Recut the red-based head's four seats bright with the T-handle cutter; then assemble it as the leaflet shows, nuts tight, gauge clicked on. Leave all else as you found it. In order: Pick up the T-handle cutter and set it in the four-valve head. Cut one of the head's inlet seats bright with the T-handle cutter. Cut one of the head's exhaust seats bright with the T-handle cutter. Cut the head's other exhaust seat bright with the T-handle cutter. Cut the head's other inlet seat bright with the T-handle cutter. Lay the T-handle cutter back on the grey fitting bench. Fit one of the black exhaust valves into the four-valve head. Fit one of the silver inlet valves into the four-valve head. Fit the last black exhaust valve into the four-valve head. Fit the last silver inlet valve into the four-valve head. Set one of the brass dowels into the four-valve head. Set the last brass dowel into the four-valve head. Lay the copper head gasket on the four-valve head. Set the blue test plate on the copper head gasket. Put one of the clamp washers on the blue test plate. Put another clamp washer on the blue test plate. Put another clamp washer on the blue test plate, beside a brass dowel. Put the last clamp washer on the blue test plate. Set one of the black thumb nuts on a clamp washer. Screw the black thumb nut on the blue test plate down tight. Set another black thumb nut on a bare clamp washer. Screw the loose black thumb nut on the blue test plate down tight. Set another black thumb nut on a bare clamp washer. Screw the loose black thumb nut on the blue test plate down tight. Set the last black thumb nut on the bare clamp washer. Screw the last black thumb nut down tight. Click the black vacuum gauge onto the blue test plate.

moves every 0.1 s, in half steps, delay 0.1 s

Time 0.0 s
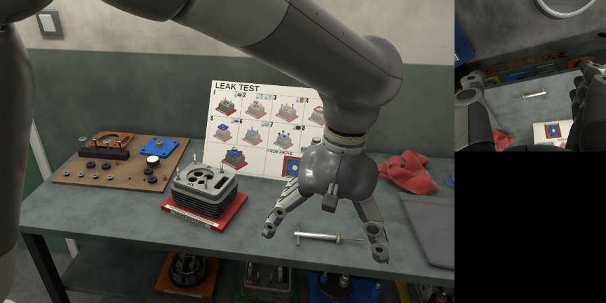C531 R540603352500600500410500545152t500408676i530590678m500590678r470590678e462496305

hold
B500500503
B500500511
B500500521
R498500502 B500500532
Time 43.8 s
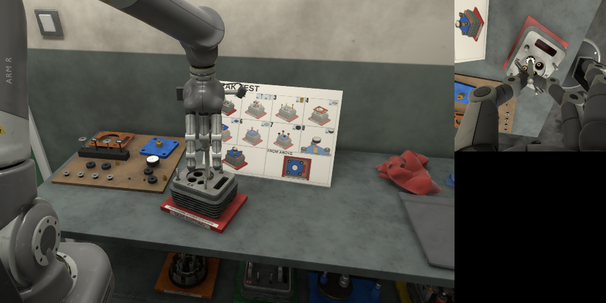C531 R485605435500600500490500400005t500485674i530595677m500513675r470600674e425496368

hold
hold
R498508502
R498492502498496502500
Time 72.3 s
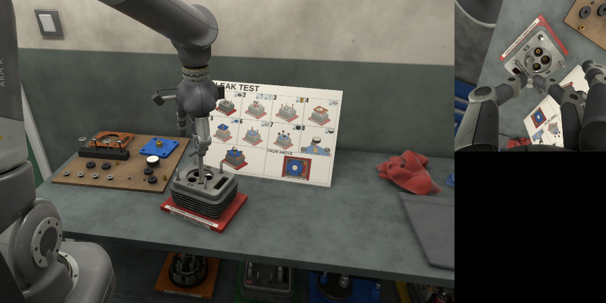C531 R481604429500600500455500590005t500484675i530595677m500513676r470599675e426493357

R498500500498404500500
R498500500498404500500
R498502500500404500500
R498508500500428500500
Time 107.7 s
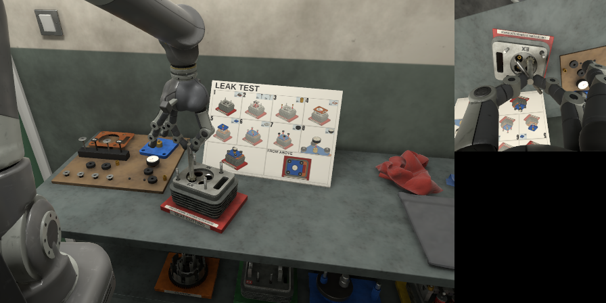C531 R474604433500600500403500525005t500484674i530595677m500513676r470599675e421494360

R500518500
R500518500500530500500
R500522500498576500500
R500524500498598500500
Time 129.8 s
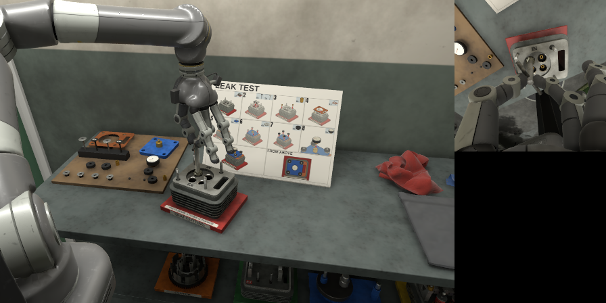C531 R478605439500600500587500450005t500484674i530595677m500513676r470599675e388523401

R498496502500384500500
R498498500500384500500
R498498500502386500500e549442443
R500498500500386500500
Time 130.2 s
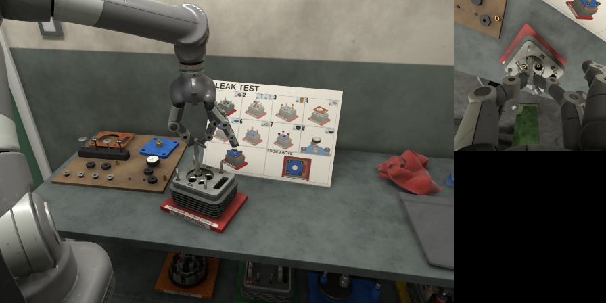C531 R478604439500600500593500536005t500484674i530595677m500513676r470599675e397509388

R500500500500384500500
R498498500500384502500e551464453
R498498500500386500500
R500500500500386500500
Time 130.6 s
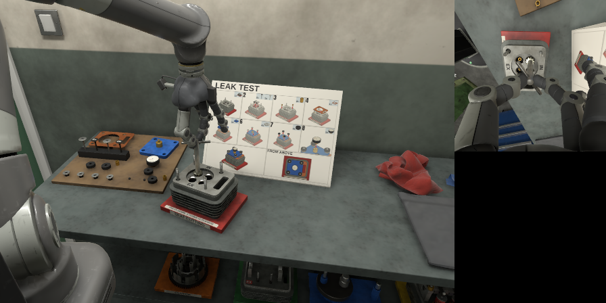C531 R478604439500600500530500595005t500484674i530595677m500513676r470599675e409501377

R498498500500388500500e536484473
R500498500500390500500
R500500500498392500500
R500500500498394500500
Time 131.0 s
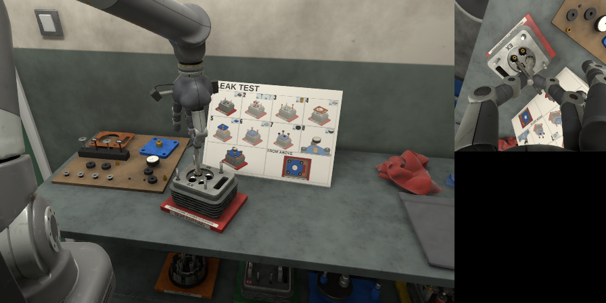C531 R478604439500600500448500585005t500484674i530595677m500513676r470599675e416498371

R500500500500394500500
R500500500500394500500e516496491
R500506500500420500500
R500516500498462500500
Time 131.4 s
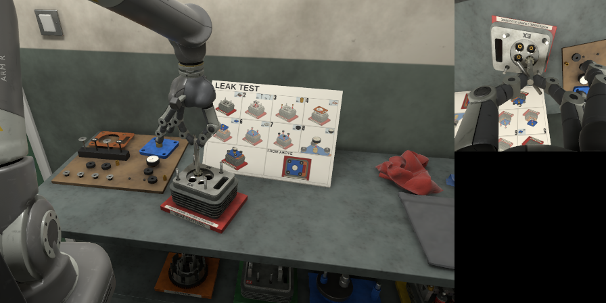C531 R478604439500600500405500530005t500484674i530595677m500513676r470599675e420497369

R500520500498516500500
R498520500500568500500
R498524500500598500500
R498524500498608500500e474514527
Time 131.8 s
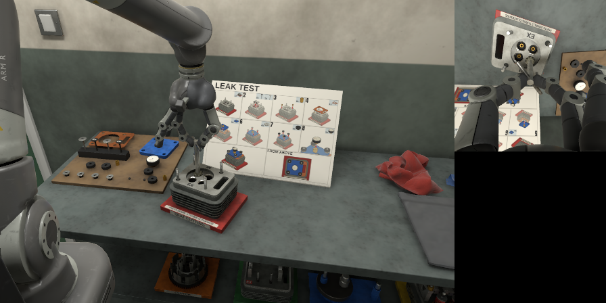C531 R478606439500600501410500544005t500485674i530595677m500513675r470599675e419497371

R498524502498610500500e467516532
R498522502498612502500e466518534
R498524500500614502500e464520537
R498524502498618500500e459524540
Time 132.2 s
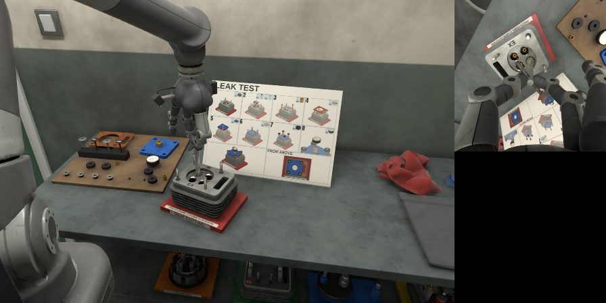C531 R478606439500600500461500592005t500485674i530595677m500513675r470599675e414499375

R498524502498620500500e456530546
R498524502500620502500e451536551
R498524500500620502500e447542556
R498524500498620502500e445550560
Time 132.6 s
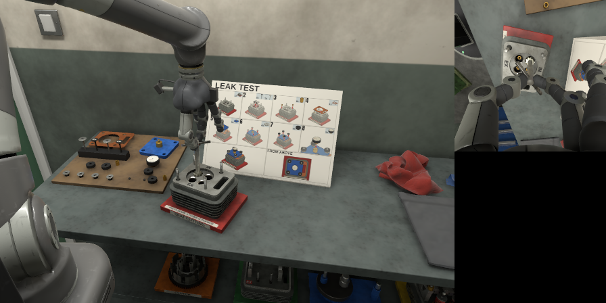C531 R478606439500600501546499589005t500485674i530595677m500513675r470599675e405504382

R498524502498620502500e446560564
R498524502500622500500e448566565
R498524502500622500500e450572565
R498524500500620502500e457580567
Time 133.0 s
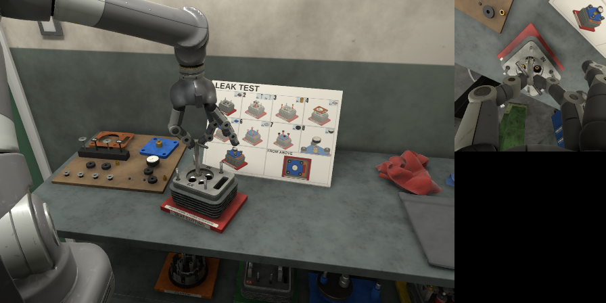C531 R478606439501600501600499509005t500485674i530595677m500513675r470599675e391518396

R498524502500620502500e464586564
R498524502498620502500e469588561
R498524502500620502500e475592560
R500524502500620502500e482594556
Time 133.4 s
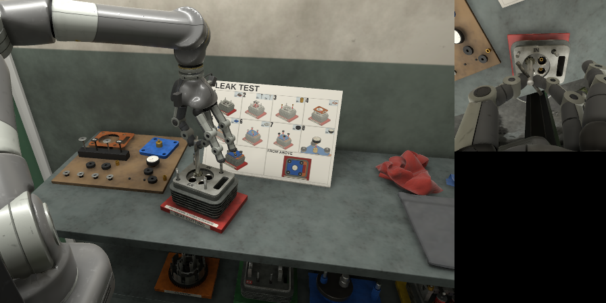C531 R478606439501600500577500437005t500485674i530595677m500513675r470599675e385530405

R498524500500620502500e489596551
R500524500500620502500e494596548
R500524500500612502500e499592543
R498524500500572502500
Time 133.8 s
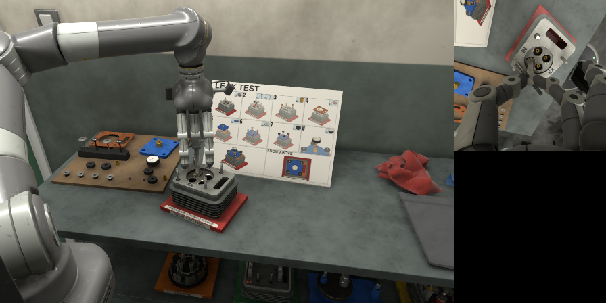C531 R478606439501600500499500400005t500485674i530595677m500513675r470599675e382548416

hold
hold
hold
R498506502
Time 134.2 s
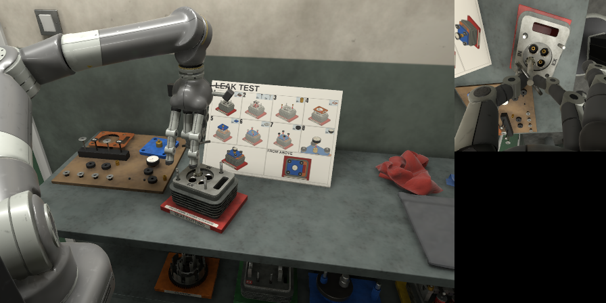C531 R478606439500600501470501405005t500485674i530595677m500513675r470599675e383555418

R498492502498496500500
R500492500500454500500
R500492500502408500500
R500494500502388500500
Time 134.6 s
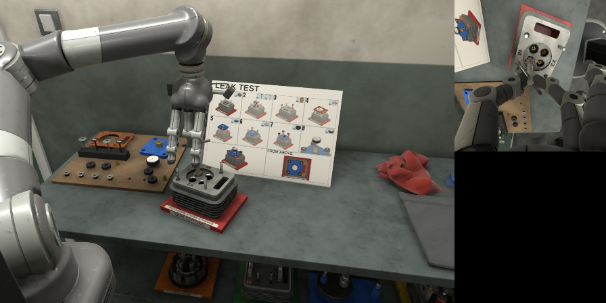C531 R478605439500600500494500400005t500484674i530595677m500513676r470599675e383545414

R500498502500386500500e505418454
R498498502500384500500
R500498500500384500500e517422446
R500498500502386500500
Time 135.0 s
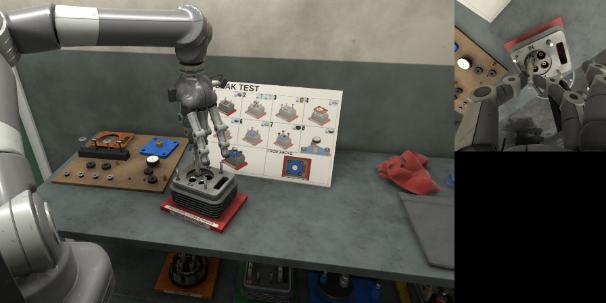C531 R478605439499600499574500432005t500484674i530595677m500513676r470599675e387527403

R498498500502386500500e530426443
R498498500502384500500
R500498500500384500500
R500498500500384500500e549444443
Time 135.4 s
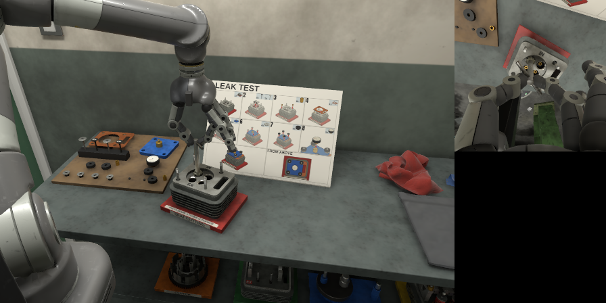C531 R478605439500600500599500514005t500484674i530595677m500513676r470599675e395512391

R498498500500384500500
R498498500500384500500e549458449
R500498500500386502500
R500498500500386502500e547472461
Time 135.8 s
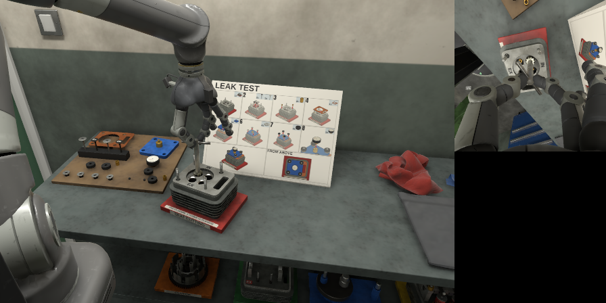C531 R478605439500600500551500586005t500484674i530595677m500513676r470599675e407502380

R500498500500386500500
R498498500500386500500
R498498500500388500500e531488478
R500500500500392500500
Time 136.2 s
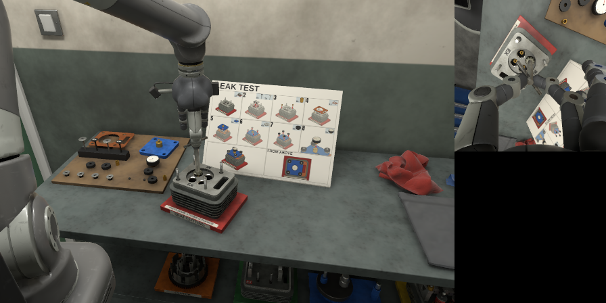C531 R478604440500600500476500597005t500484674i530595677m500513676r470599675e414499374

R498500500500394500500
R500500500498396500500
R500500500498396500500
R500506500500418500500
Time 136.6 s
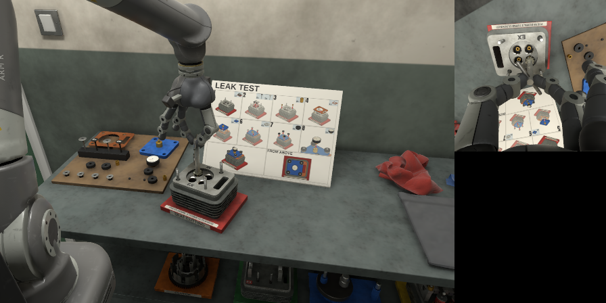C531 R478605439500600500408500540005t500484674i530595677m500513676r470599675e420496369

R500516500500462500500
R500520500500516500500e491506514
R498520500500568500500e481510521
R498522500498598500500e479512524
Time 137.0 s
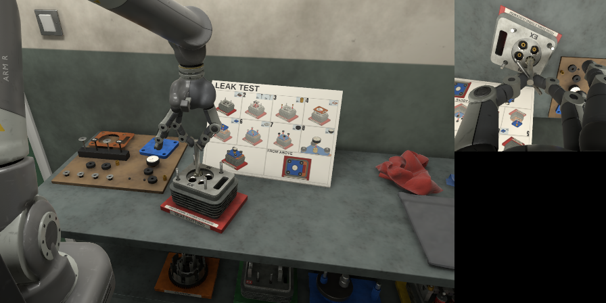C531 R478606439500600501404500527005t500485674i530595677m500513676r470599675e419497370

R498522502498608500500e476512526
R498522500500610500500e473514529
R498522500500612502500e469516532
R498522502498614502500e466520536
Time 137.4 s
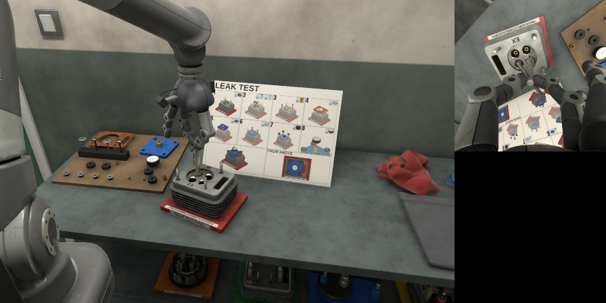C531 R478606439501600501443500582005t500485674i530595677m500513675r470599675e416498373

R498522502498618502500e461524541
R498522500498620500500e456528544
R498522502498620500500e451534549
R498522500500620500500e448542554
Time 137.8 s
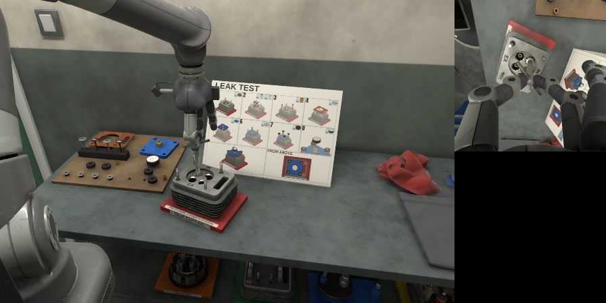C531 R478606439500600500536500593005t500485674i530595677m500513675r470599675e405504382

R498522500500620500500e445548558
R498522502500622502500e446558564
R498522502500620502500e449566567
R498522502498620502500e452572565
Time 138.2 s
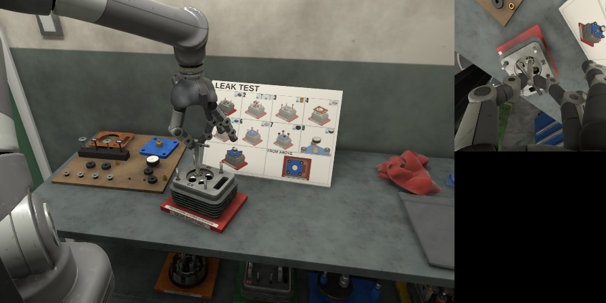C531 R478606439500600501591499541005t500485674i530595677m500513675r470599675e396511390

R498522500498620502500e456578564
R498522500500620500500e460582563
R498522502500620500500e467586561
R498522502500620502500e475592560
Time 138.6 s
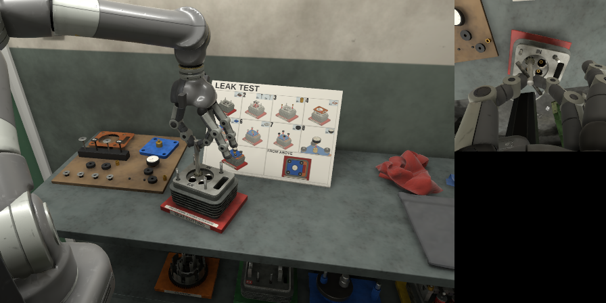C531 R478606439501600500589500455005t500485674i530595677m500513675r470599675e387525402

R500522500500620502500
R500522500500620502500
R498522500500620502500
R498522502500612502500
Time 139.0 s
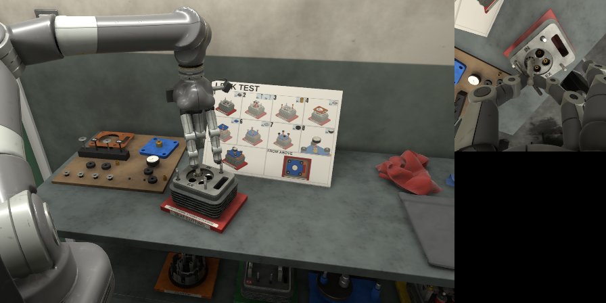C531 R478606439501600501511501401005t500485674i530595677m500513675r470599675e382547415

R498522502500572502500
hold
hold
hold
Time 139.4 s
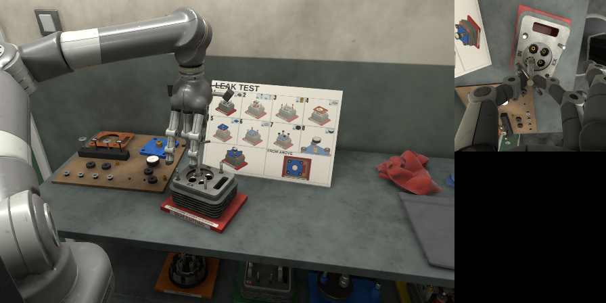C531 R478606439500600501470501405005t500485674i530595677m500513675r470599675e383553418

R500508500498504500500e499512504
R500494502498498500500e500496498
R500494502500462500500e499468485
R500494500502424500500
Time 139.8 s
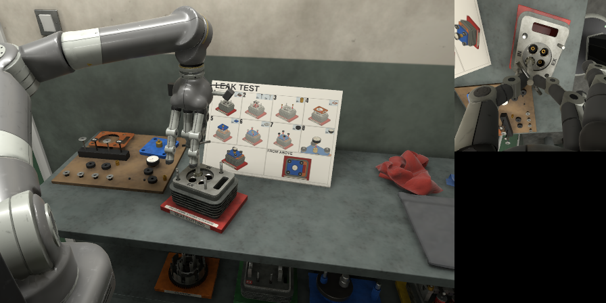C531 R478605440500600499474499403005t500484674i530595677m500513676r470599675e383550416

R500496500502406500500e501432465
R500498502500404500500
R500500502500404500500
R498502500502410500500
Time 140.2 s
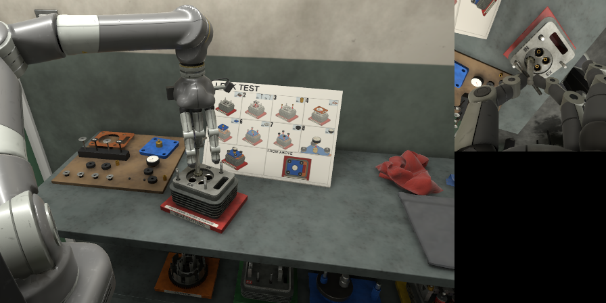C531 R478605440500600499543500410005t500485674i530595677m500513676r470599675e385535408

R498502500502444498500e505466477
hold
hold
hold
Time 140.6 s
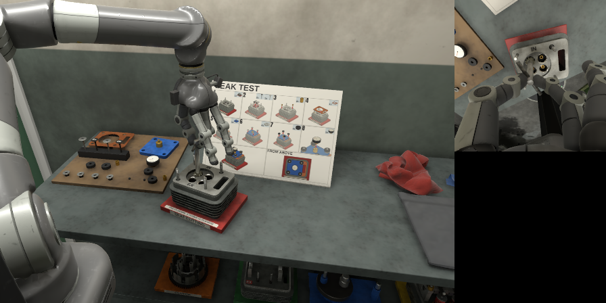C531 R478605440500600500571500430005t500484674i530595677m500513676r470599675e385530405

R500500500500500502500t500529484m500457473
Rt500517493i500505497m500469485r500504498
Rt500490507i500515492m500500503r500512492
Rt500448509i500521487m500550509r500515491
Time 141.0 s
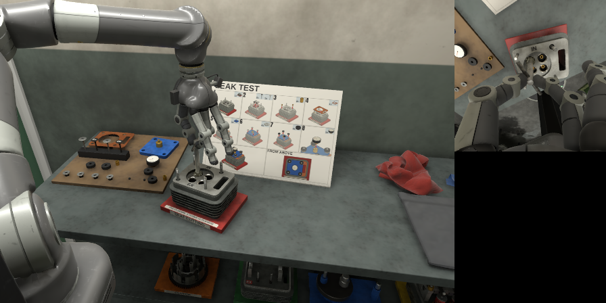C531 R478605440500600499571500430006t500484674i530595676m500513676r470599675e386530405

Rt500430502i500520487m500570503r500521485
Rt500438497i500516489m500566498
Rt500461492i500510492m500539492
Ri500506495r500505496
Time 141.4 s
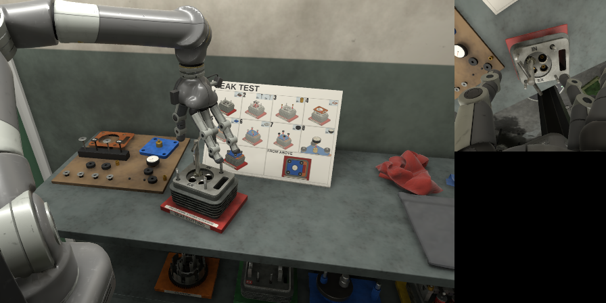C531 R478605440500600500571500430124t500426682i530618662m500574683r470620661e386530405

Rt500491496
Rt500500498m500498499
R500496500502496498500t500509499m500489500
R500494500503494496500m500488500
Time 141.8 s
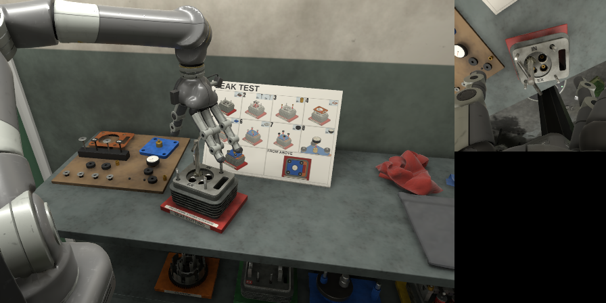C531 R478605440500600500572500430152t500411677i530624657m500587678r470623658e385530405

R498496500505490495500t500510499m500489500
R498502500508486493500t500508499m500489500
R498504498510482492500t500507499m500489499
R498506498513478488500t500506499m500489499
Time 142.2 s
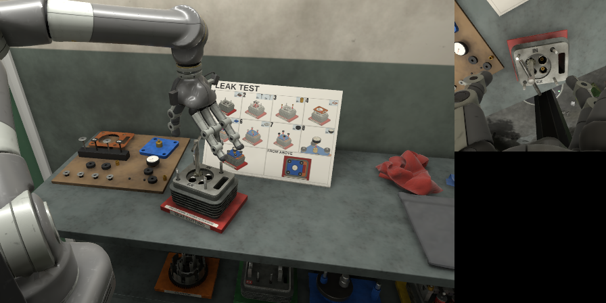C531 R478605440504600505578500437125t500423676i530624657m500572678r470623658e382528402

R496506497517474487500t500507500m500489500
R494508499519470490500t500508500m500487500
R498508498520466490500t500508500m500487500e487474467
R498510498525464489500t500509500m500488500
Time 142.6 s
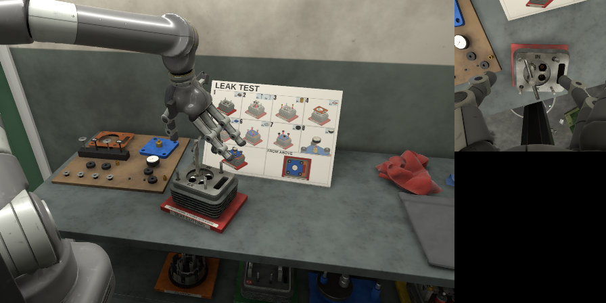C531 R477606440509598519589500455103t500431676i530624657m500557678r470623658e378524395

R496510497529462490500t500509500m500488494
R499510496528460492500t500509500m500488490
R501510496530458494500t500510500m500486484
R500512498531456496500t500510500m500488488
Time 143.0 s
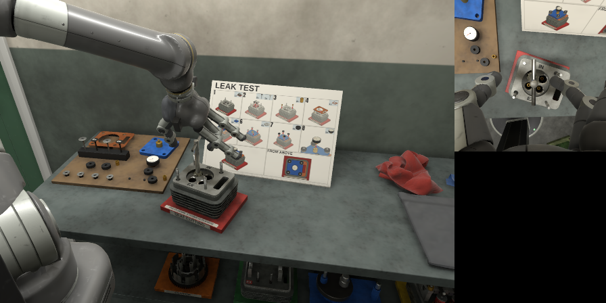C531 R477608440508592539598500480080t500439676i530624657m500543673r470623658e381515387

R501512496529460500500t500510500m500490493
R501510496526466501500t500511493m500491497e601452458
R500508500524468503500t500512489e585476485
R500506500522468504500t500512484e570498515
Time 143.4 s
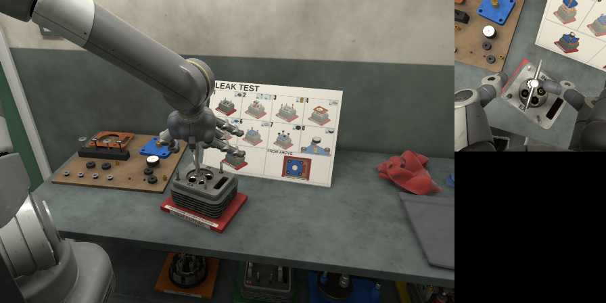C531 R476611440491580560599500514051t500453673i530624657m500528660r470623658e406500375

R502506500522470504500t500513487e562512535
R502508498521470506500t500510492e560520547
R502508498521470508500t500507496e564528554
R502508500520470510500t500505499e570536556
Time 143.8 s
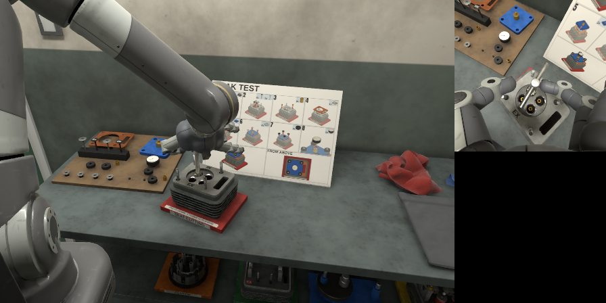C531 R476612440476570567594500534035t500467658i530624657m500525660r470623659e416502381

R502510500520468510500t500505500e574540556
R502512500521464515500t500502499i500498502m500492497r500500499e584550556
R502512500523460517500t500502501i500501500m500499500r500502498e595560553
R504512501523460519500t500503500i500499501m500496499r500501499e602554531
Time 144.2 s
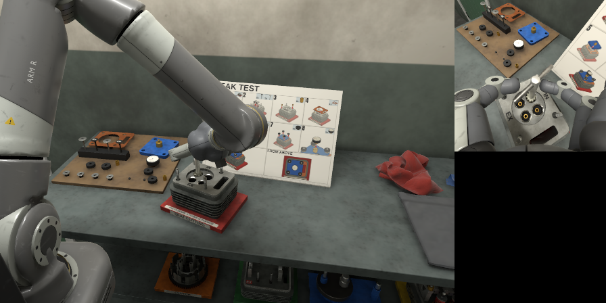C531 R476613440454556569583500556028t500472657i530624657m500524659r470623659e432511393

R502510502520462521500t500501501i500501499m500504502r500503497e607544508
R504508503518462522500m500503501r500505496e604540493
R504508503516462522500e599544488
R504508503514464521500i500503497r500504496e591546486
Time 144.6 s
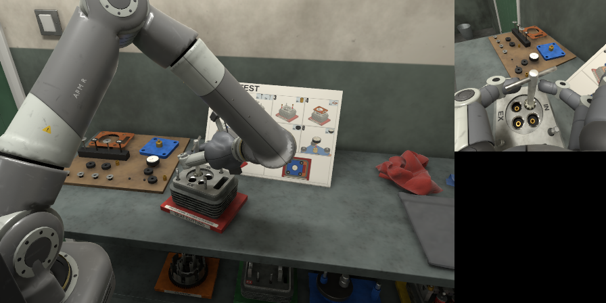C531 R476615440425535556560500580027t500473658i530622659m500524660r470623659e459524396

R502506502514468521500r500501499e583548485
R502506502510470520500
R502504502508474518500
R502502502507478516500
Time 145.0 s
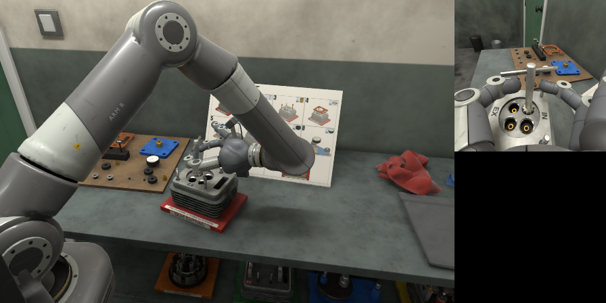C531 R476616441409518537538500592028t500473658i530622659m500525660r470625657e476534392

R500502502505482513500e550532478
R500502502502486509500
R500500500501492506500e528516481
R500500500501496504500
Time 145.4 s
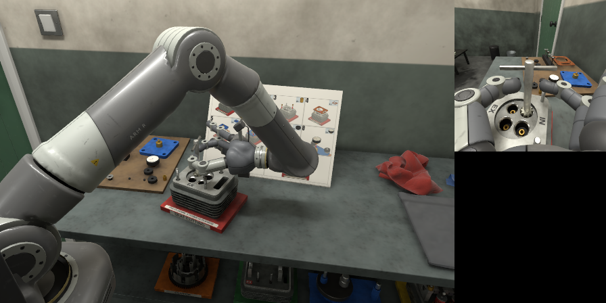C531 R476616441404509526526500597028t500473658i530622659m500525660r470625657e484539388

hold
hold
hold
hold
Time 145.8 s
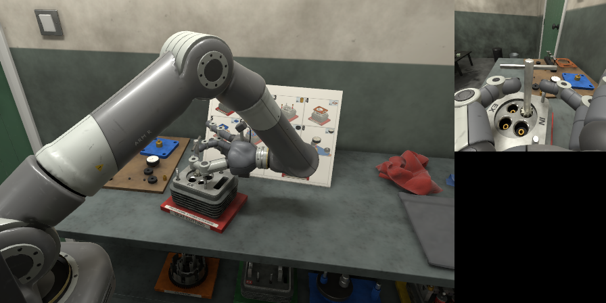C531 R476616441403507525525500597028t500473658i530622659m500525660r470625657e485540387

Rt500505500i500502498m500495500
hold
Rm500495500
Rt500503500i500503497m500495500
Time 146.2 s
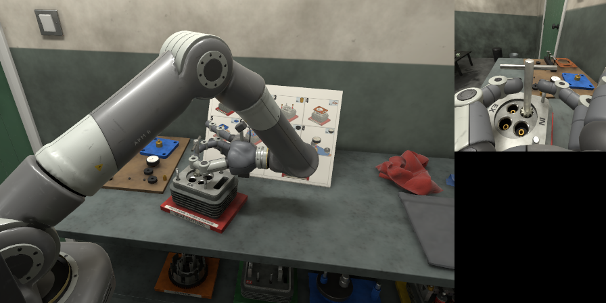C531 R476616441403507525525500597019t500477658i530621660m500520660r470625657e485540387

Rt500503500m500495500
Rt500503500m500495500
Rt500498500m500495500
Rm500495500
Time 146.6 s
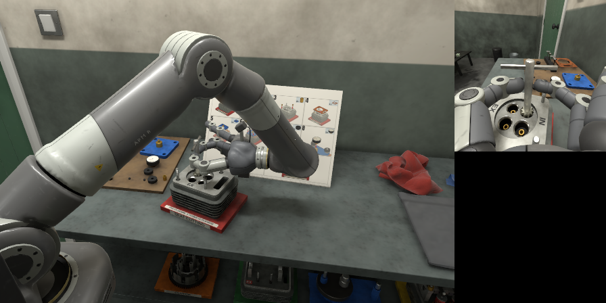C531 R476616441403507525525500597013t500479658i530621661m500515660r470625657e485540387

Rm500495500
Rt500504498m500495497
Rt500514493i500501499m500483488r500495504
Rt500521488i500497502m500472478r500493506
R500494500t500523486i500494505m500468474r500493506
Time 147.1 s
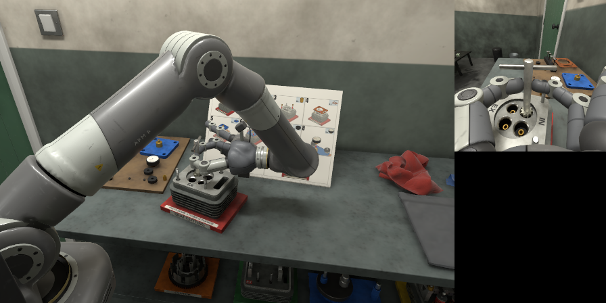C531 R476616441403507525525500597007t500480657i530620662m500511659r470622659e485540387

R500482500t500522487i500493505m500467475r500492506e506488483
R502460500t500522487i500495503r500492506e504476470
R502434498i500496503r500492506
R502412500i500493504r500492505
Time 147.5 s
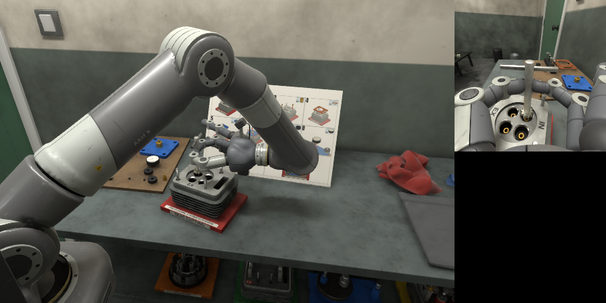C531 R476611441403507525525500597006t500482657i530610668m500511658r470613666e485535382

R502400498i500493504r500492505e487446454
R512406492499500496500i500496502r500492505
R528428483499500487500i500496502r500492504
R546462477498498481500i500495503e502478462
